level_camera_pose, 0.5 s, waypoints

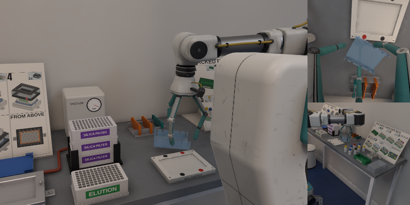R 100 362 782, 0 100 0, -100 0 2, 88, tips 0 -48 200, 44 28 200, -44 27 200. Camera 413, 1 30 95, 100 -4 0
R525590445500600500400500502088t500500500i500500500m500500500

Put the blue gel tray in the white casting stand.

R530591425500600500407500463071i492496499m509496499
